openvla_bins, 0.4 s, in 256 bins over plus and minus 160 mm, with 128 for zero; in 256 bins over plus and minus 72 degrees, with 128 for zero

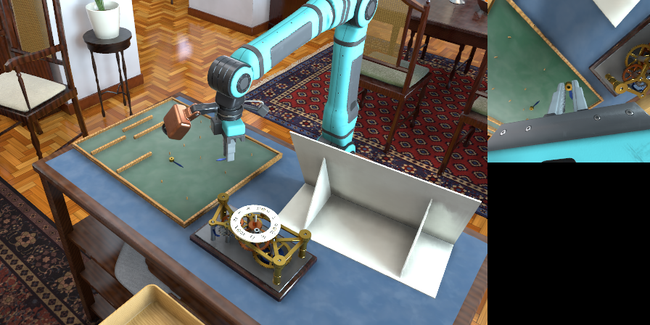R -40 -23 1145, -3 79 61, 33 58 -74, 14. Base. Camera 820, 3 -79 -61

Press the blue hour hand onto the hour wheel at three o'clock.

137 144 99 127 150 146 0 128 128 128
